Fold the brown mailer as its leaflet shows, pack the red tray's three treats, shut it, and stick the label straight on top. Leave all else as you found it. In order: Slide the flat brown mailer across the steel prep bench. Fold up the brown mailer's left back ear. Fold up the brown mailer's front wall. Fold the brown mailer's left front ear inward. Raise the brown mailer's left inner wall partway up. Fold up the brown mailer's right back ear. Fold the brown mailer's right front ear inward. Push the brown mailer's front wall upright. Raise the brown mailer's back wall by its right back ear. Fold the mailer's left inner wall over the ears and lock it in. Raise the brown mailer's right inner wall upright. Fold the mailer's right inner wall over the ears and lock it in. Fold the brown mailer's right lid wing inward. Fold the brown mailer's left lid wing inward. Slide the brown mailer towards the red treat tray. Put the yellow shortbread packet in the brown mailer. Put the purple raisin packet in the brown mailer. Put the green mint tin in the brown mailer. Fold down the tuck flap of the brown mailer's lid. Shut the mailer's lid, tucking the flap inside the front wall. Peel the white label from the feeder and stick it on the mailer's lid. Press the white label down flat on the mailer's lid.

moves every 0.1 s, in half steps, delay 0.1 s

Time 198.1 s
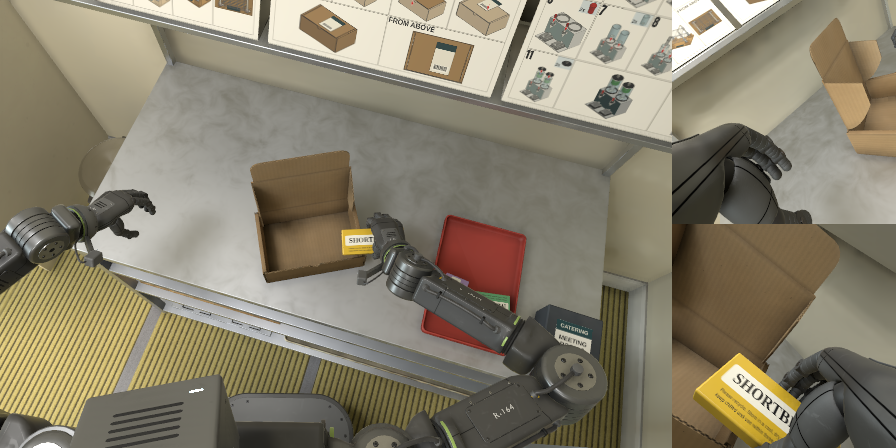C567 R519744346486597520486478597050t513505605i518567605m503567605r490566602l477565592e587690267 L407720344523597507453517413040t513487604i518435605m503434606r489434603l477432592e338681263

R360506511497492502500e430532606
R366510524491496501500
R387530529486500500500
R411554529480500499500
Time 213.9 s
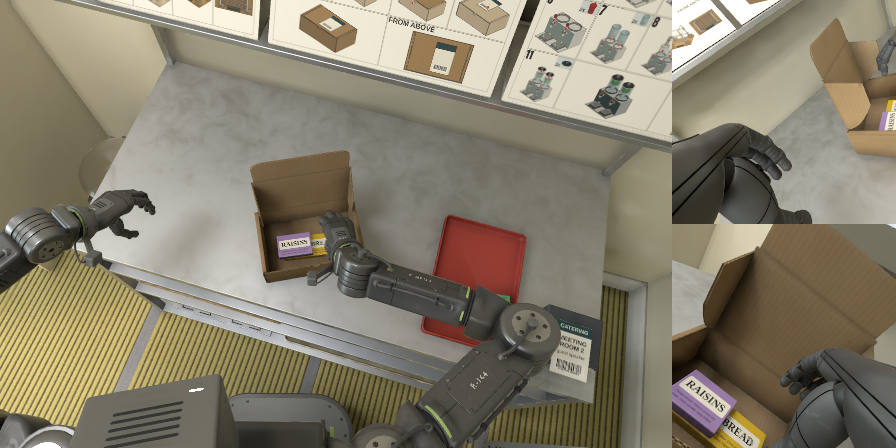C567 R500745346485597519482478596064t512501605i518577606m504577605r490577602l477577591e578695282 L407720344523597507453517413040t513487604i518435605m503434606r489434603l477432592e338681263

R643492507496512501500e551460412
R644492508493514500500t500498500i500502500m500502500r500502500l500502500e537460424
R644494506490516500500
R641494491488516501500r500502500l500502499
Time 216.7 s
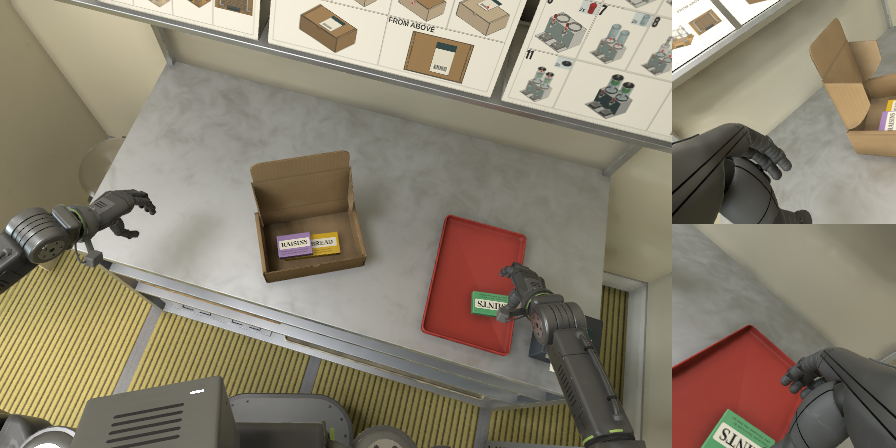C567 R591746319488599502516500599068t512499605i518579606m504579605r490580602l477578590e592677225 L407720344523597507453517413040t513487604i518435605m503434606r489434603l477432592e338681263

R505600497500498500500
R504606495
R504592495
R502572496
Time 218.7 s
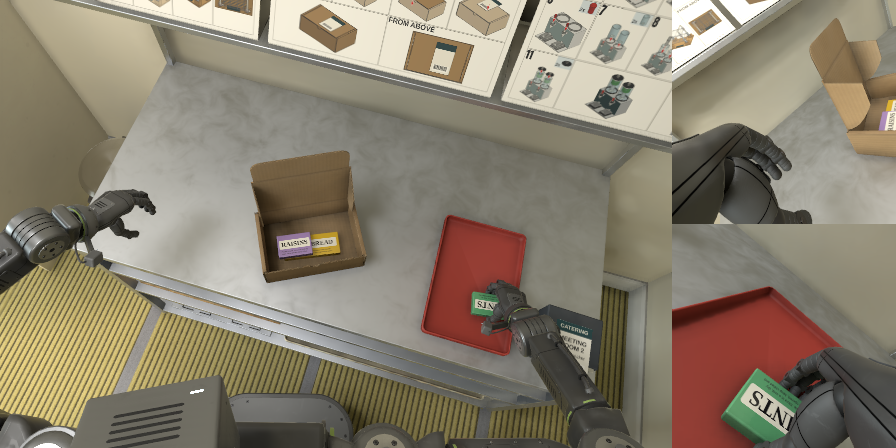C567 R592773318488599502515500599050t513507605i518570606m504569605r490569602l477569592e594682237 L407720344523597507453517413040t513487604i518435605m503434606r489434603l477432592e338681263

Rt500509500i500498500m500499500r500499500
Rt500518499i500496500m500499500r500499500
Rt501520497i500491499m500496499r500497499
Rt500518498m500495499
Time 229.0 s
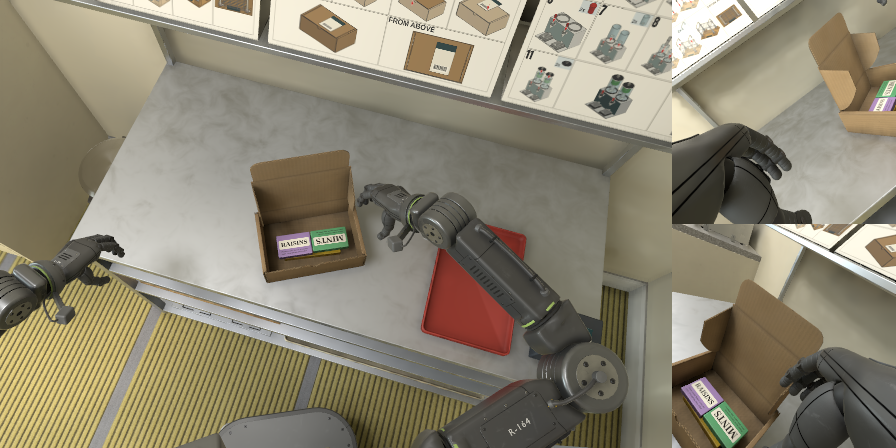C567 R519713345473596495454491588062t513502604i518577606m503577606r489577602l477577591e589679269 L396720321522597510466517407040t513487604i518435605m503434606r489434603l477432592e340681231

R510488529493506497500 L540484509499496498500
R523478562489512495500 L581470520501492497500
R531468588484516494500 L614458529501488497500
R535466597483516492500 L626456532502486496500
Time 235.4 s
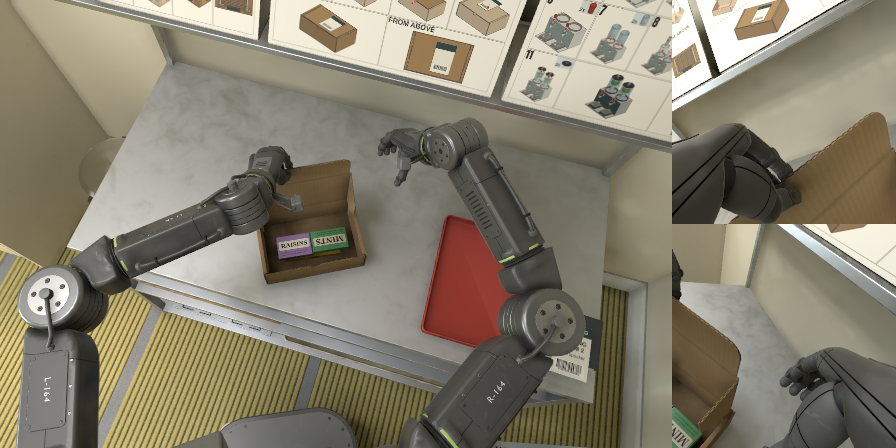C567 R527705369478596484467509594062t513502604i518577606m503577606r489577602l477577591e575675287 L478708366526592528504528404000t514467604i518456605m502459604r490461603l477460592e400678293

L504520466540500509500t501473485
L504524471544500508500
L502532474547500509500
R490502500 L501538477547500509500e504544499
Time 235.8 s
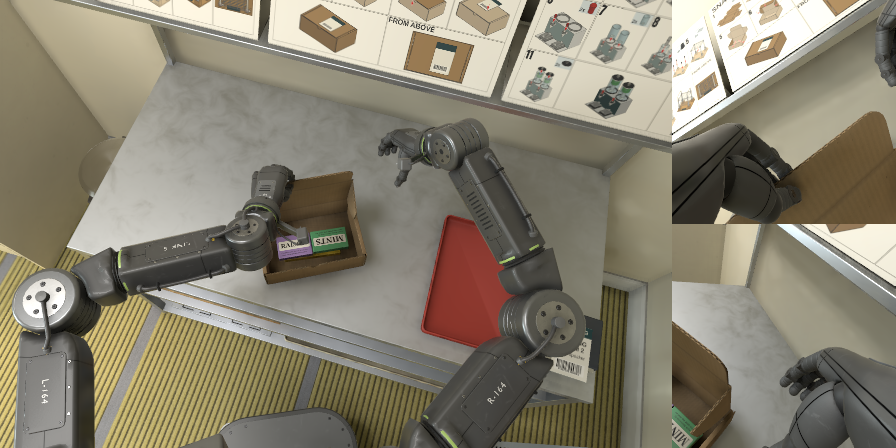C567 R528704369478596484468508594062t513502604i518577606m503577606r489577602l477577591e575675287 L479710360522585547502548412000t514466603i518456605m502459604r490461603l477460592e398681293

R452510508497500499500 L500546483547500509500t503473485i498518491r501504498e506546498
R409520519493500497500 L501552487547500509500e511554498
R373528526492500496500e429492558 L500556493546500510500e513576494
R364536528492500496500e420496560 L499560498546498510500e513596487
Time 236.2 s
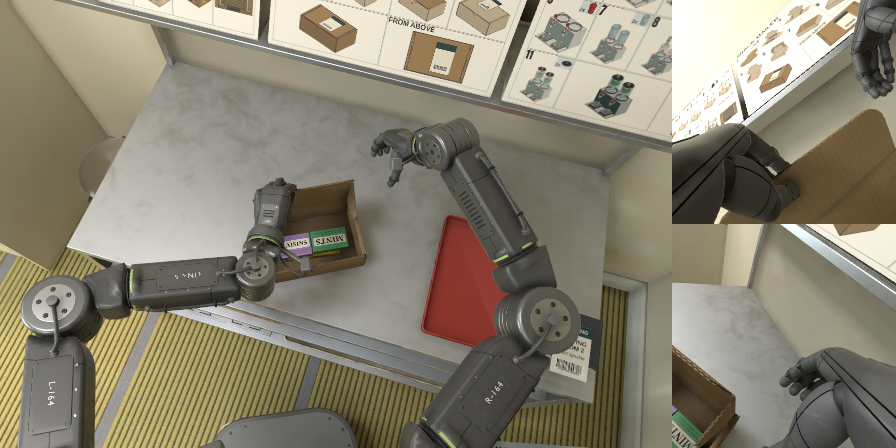C567 R522705369478596483467510594062t513502604i518577606m503577606r489577602l477577591e572675290 L479712357519569569499571429000t516462602i518453606m501457605r490459603l477460592e397687292

R383542517e434502545 L499556503547498509500t501477487m503510495l501502499e515608480
R410550503 L500544500547498509500e515602475
R436554488500500500500 L501528494534498508500e510574479
R454556483
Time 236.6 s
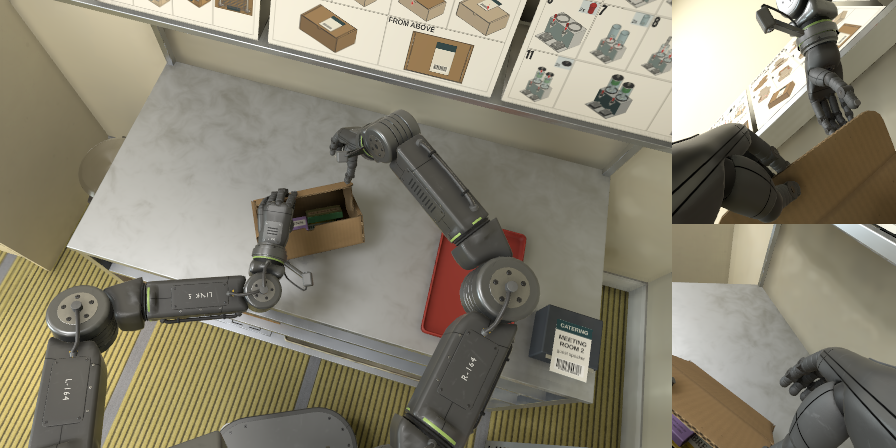C567 R502713373480596479468514594062t513502604i518577606m503577606r489577602l477577591e561675298 L479720357515550585495586450000t516462602i518452606m502457605r490461603l477461592e399702290

R470542489 Lm502508496r500503498
hold
Rt503505501 L499496498502500499500i498518492
R495508496t505507501
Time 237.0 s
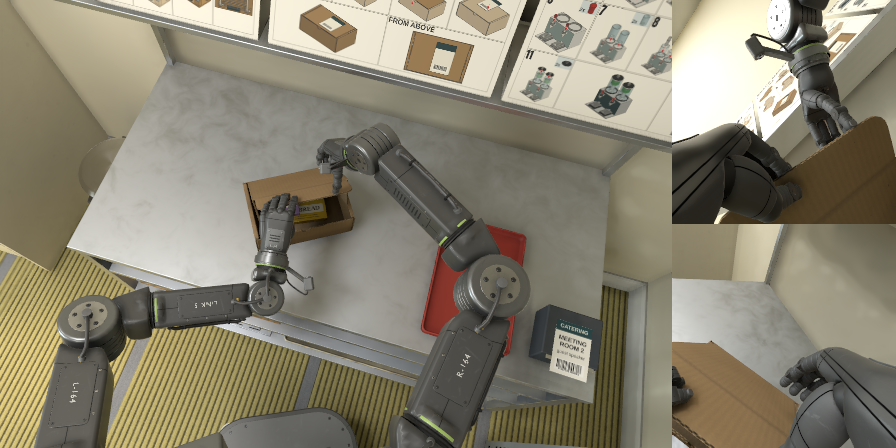C567 R497719372480596478467515593067t509497604i518577606m503577606r489577602l477577591e559677299 L479722357514544589493590457000t516465603i518455606m504458605r489460603l477461592e400707288

Rt506508501
Rt507509501
Rt507510501 Lt501486494i499509497m500504498r500502499
Rt508511501 Lt501500500i501500500m499500500r500499500
Rt508511501 Lt500501500i500499500m500499500l500499500
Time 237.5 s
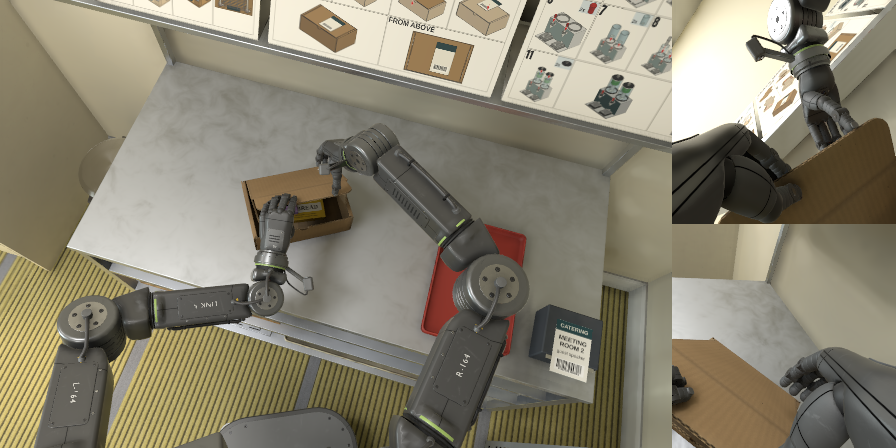C567 R497720372480596478467515593066t509498604i518577606m503577606r489577602l477577591e559677300 L479722357514543589493590457000t515465603i517455606m504458606r489460603l477461592e400707288

Rt507511501 Li500498500m500498500r500498500l500498500
Lt501499499i500497500m501497500r500497500l499497500
Rt500505500 Lt501500499i500496500m501496500r500497500l500496500
Rt498504500 Lt500507500i500491500m500490500r500486501l500487500
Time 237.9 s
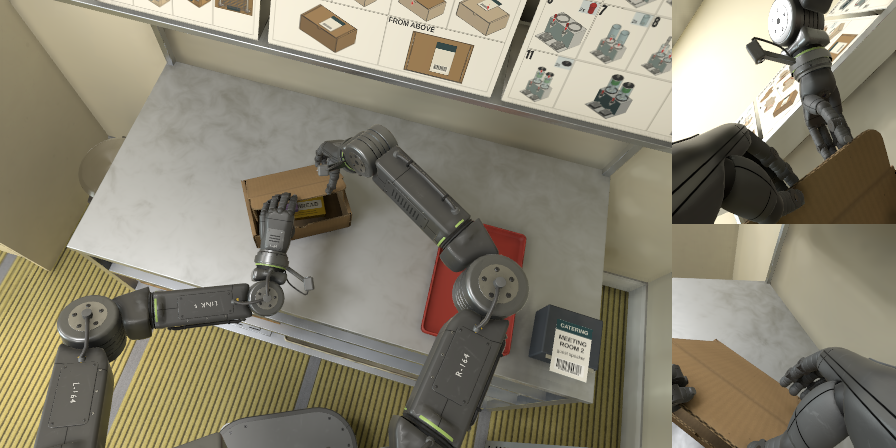C567 R496720372480596478468515593059t518505605i518577606m503577606r489577602l477577591e559678300 L479722357514543589493590457002t515470604i517453606m504456606r489458602l477459592e400707288

Rt497503500 Lt498515500i500488500m500487500r500483501l500482501
Rt496503500 Lm499489500r501488499l500486500
Rt496502500 Lt498506501m499493500r501493499
Rt496501500 Lt499500501r500497499l500496499
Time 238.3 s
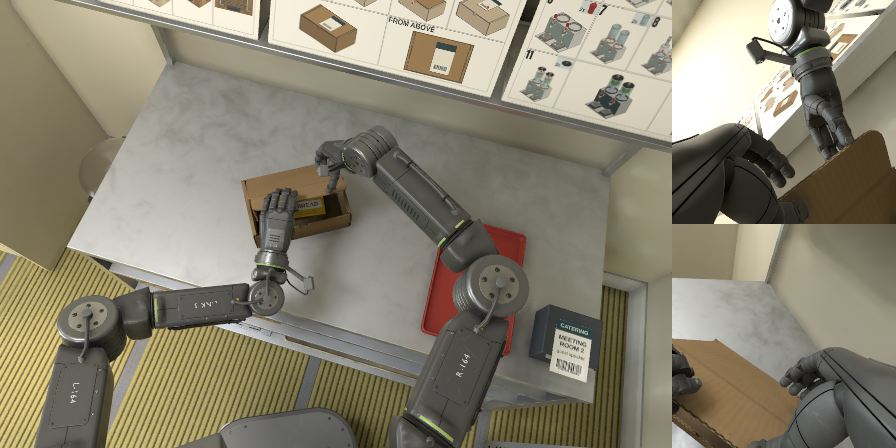C567 R496720372480596478468514594059t517506605i518577606m503577606r489577602l477577591e559678299 L479721357514543589493590457027t514482604i518442606m504443605r489443603l477443592e400707288

Rt496501500 Ll500497500
Rt495500500 Lt500498500
hold
Rt496499500 L499498484496500498500t500501500i500499500m500499500r500499500l500498500e494510495
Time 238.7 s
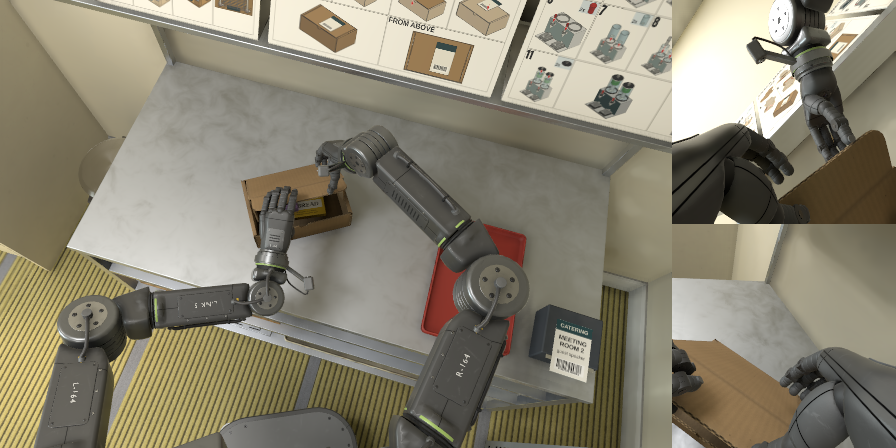C567 R496720372480596479468514594059t514505605i518577606m503577606r489577602l477577591e559678299 L479722357514543589493590457029t513482605i518440606m503440605r489440602l476438592e400707288

L498496458489500498500e483530482
Rt498499500 L497500432481500496500r500499500e477552470
L498506419477500494500e480568460
L499526416474500494500e489586449
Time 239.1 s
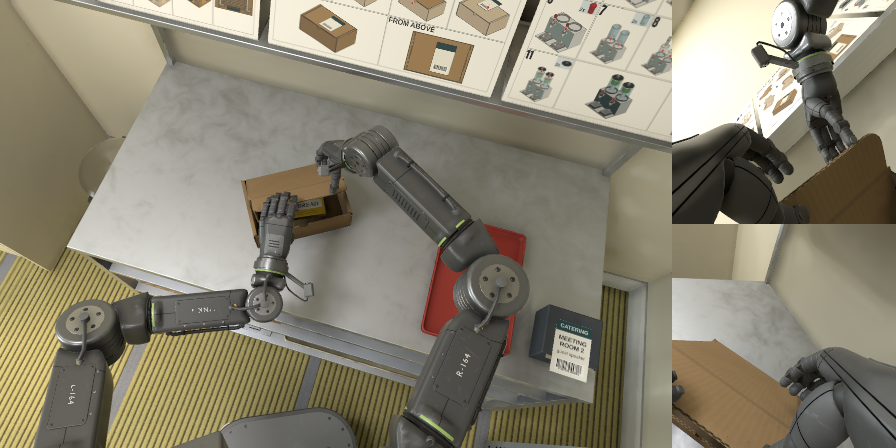C567 R496721372480596479468514594061t511504605i518577606m503577606r489577602l477577591e559678299 L480722352514548587494588453031t513482605i518439606m503439605r489439602l476437592e398711286

Rt500499500 L504556420471500493500e501604434
L505580426469500494500e511614420
Rt501498500 L506596431468500493500e519614407
L506602435468500493500e524610397
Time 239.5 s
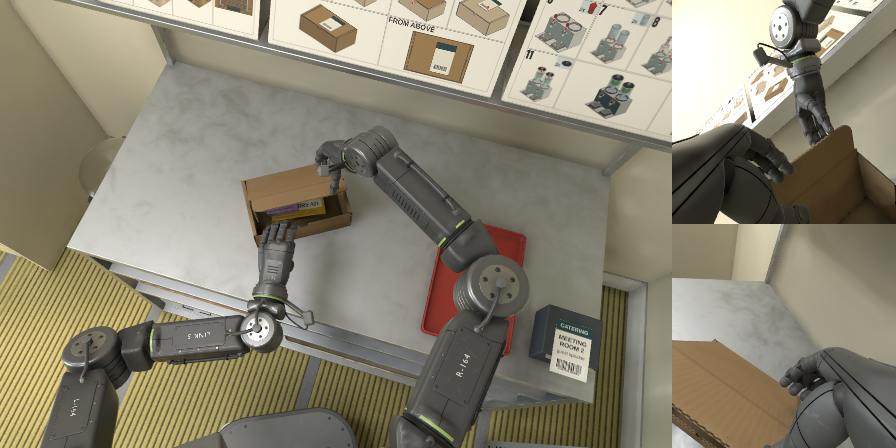C567 R496721372480596479468514594061t511503605i518577606m503577606r489577602l477577591e559678299 L480729339516561578497579439031t513482605i518439606m503439605r489439602l476437592e397727276

L506606435468500493500e524592401
L507588447475500495500e517562425
Rt501499500 L504556466483500497500
hold
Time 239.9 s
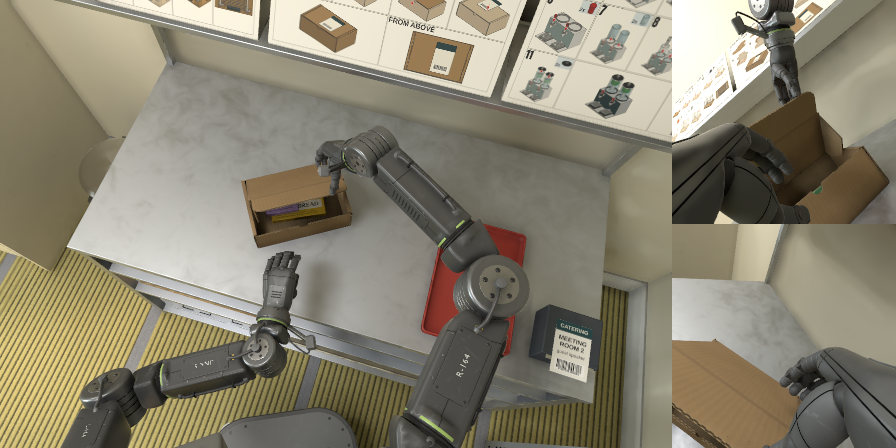C567 R496720372480596479468514594062t512502605i518577606m503577606r489577602l477577591e559678299 L481746328519573566499567426031t513482605i518439606m503439605r489439602l476437592e400742261

Rt501499499
hold
hold
R501486484503500501500t501503500i500498500m500497500r500497500l500497501
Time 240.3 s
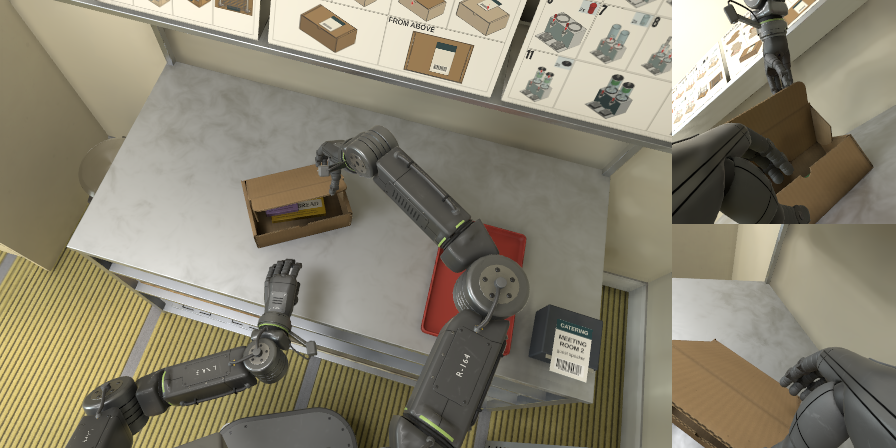C567 R496721372480596479468514594063t512502604i518577606m503577606r489577602l477577591e559678299 L482750327519575563500564424031t513482605i518439606m503439605r489439602l476437592e401744259

R505470475507500503500t500506501i500493500m500495500r500495500l500495501 L498500504
R506446477516500506500t500507501i500491500r500495500l500495500 L487504538500496500500
R503424486526498509500t500506501i500496500m500500499r500495500l499497500 L476508579500492500500
R496410491533498513500t500504500i500497500m500501500r500495500l499500499 L468512609500488500500e510476539
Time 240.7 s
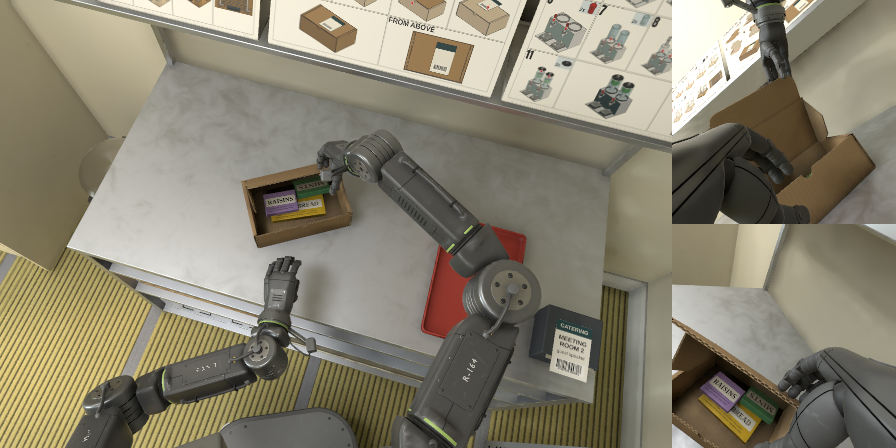C567 R497715369478596484468508594051t513507605i518569606m503572606r489572602l478570593e562677297 L481750330519575563500564424031t513482605i518439606m503439605r489439602l476437592e401743259

R490402492537498516500l499502498 L464514621500488500500e513470544
R480398485540498516500t500505499i500496499m500497500l499502498 L466522610500490500500e516474538
R473398478540498516500t500501500i500499500m500498500l499505498 L470532591502492499500e518480529
R475424478531498513500m500495500l500501499 L476544567
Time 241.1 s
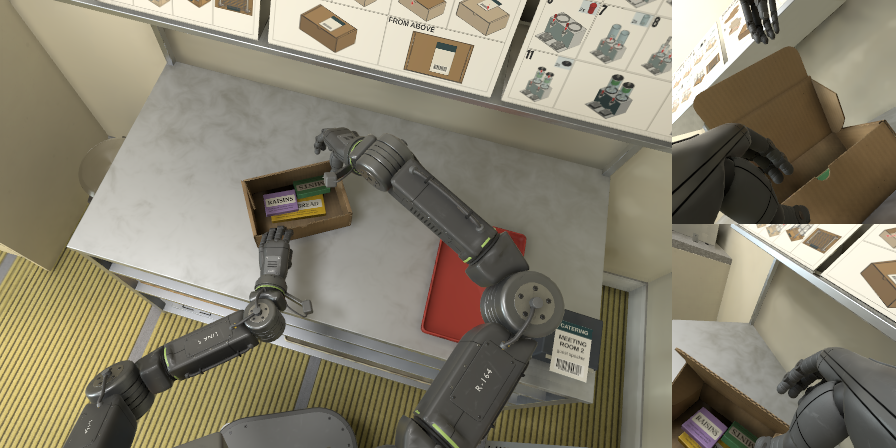C567 R495700369470595504467486593044t513512604i518566605m503572605r489568602l477569592e568674293 L476753349515575564505564424031t513482605i518439606m503439605r489439602l476437592e403740265

Rm500496500l500499500 L482548548
L489536530500500500500
R498496497501500502500 L493520515
R498498497
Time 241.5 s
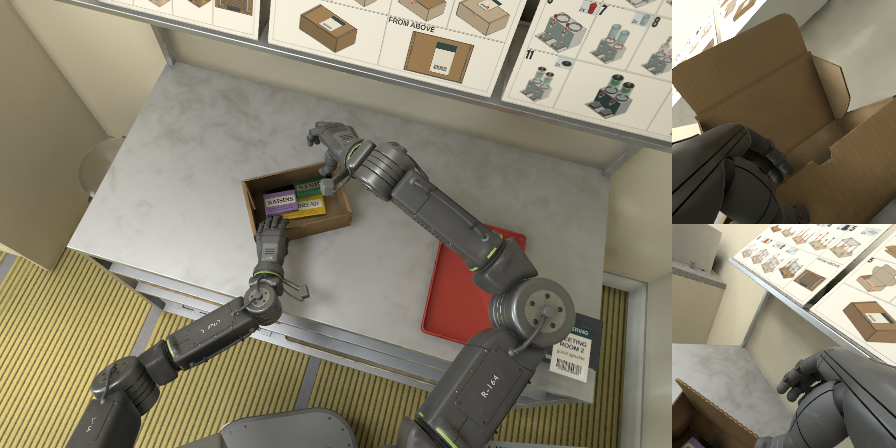C567 R493693367466593514467475591044t513511605i518567606m503568605r489568602l477570592e571672291 L473760357514575565506565424031t513482605i518439606m503439605r489439602l476437592e405738267

hold
hold
hold
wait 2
L500498500
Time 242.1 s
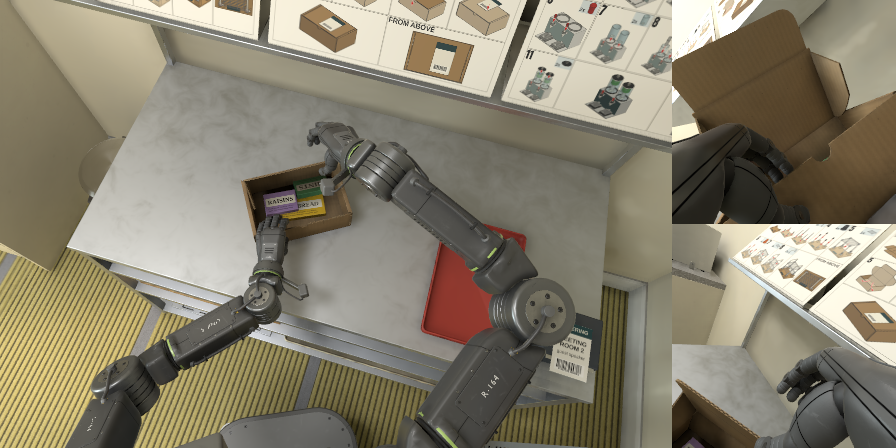C567 R493692367466593514467475591044t513511605i518567606m503568605r489568602l477570592e571672290 L473761357514575565506565424031t513482605i518439606m503439605r489439602l476437592e406738267

hold
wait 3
Lt500493500i500508500m500505500r500505500l501505500
hold
Lt500494500i500508500m500506500r500505500l500505500
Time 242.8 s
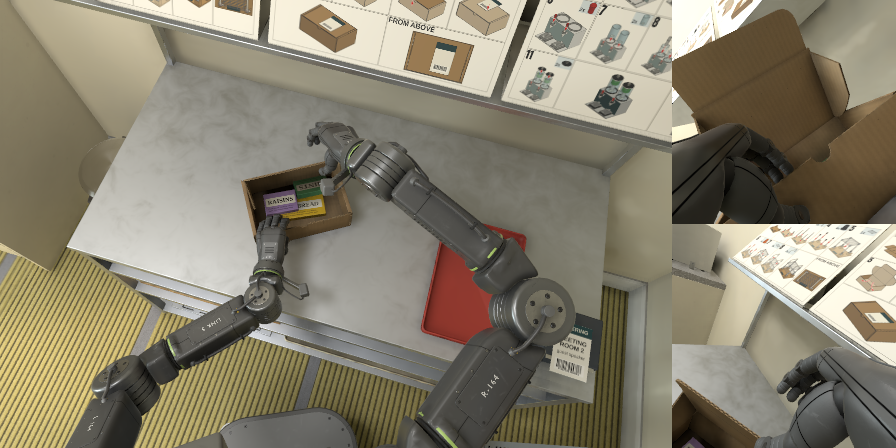C567 R493692367466593514467475591044t513511605i518567606m503568605r489568602l477570592e571672290 L473761357514575565506565424028t513481605i518441606m503440606r489440602l477438592e406738268

Lt500495499i500508499m500506499r500505500l500505500
Lt500495500i500508500m500506500r500505500l500505500
Lt500495500i500507500m500505500r500505500l500505500
Lt500501500i500507499m500505500r500505500l500505500
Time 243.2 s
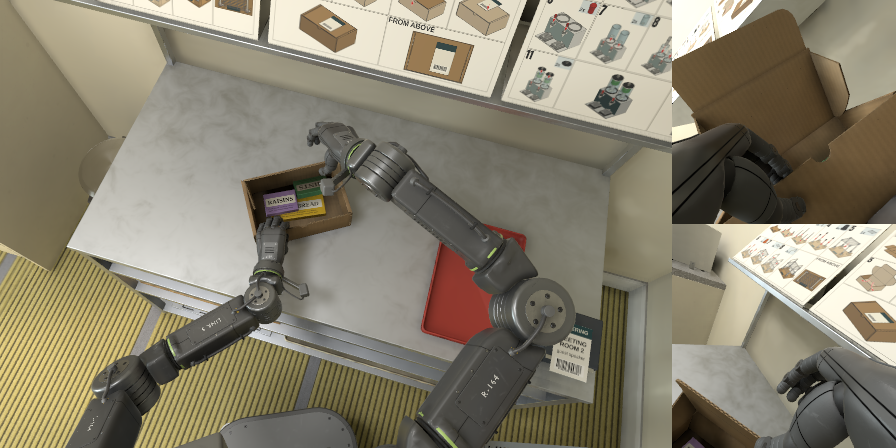C567 R493692367466593514467475591044t513511605i518567606m503568605r489568602l477570592e571672290 L473761357514575565506564424012t513474605i518452606m503448605r489447602l477445592e406738268

Li500503499m500505500r500505500l500505500
Lm500505500r500505500l500505500
Lm500505500r500505500l500505500
Lt500492498i499507498m500501499r500508500l500508500
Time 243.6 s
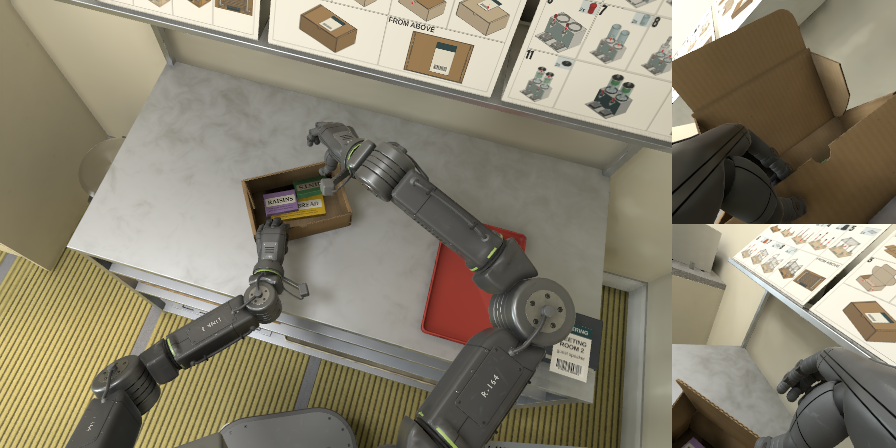C567 R493693367466593514467475591044t513511605i518567606m503568605r489568602l477570592e571672290 L473761357514575565506564424009t513475605i518453606m503454605r489453602l477451592e406738268

Lt501482495i499512496m500502498
Lt502474490i499517493m500503497
Lt502475489i499518492m500504498
R499498498 Lt502475489i500520491m500504498r500501500l501502500
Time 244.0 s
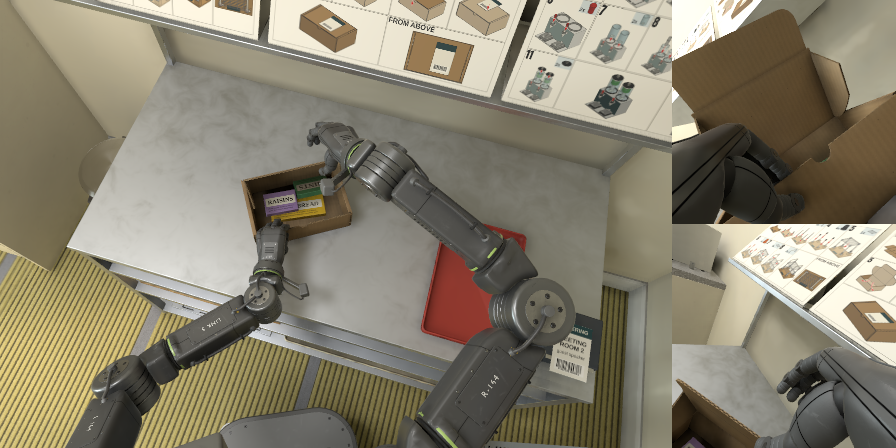C567 R493692367466593514467475591044t513511605i518567606m503568605r489568602l477570592e571672290 L473761357514575564506564424003t513471604i516454606m503458603r489460602l476459592e406738268

L497500499
hold
hold
L502500489
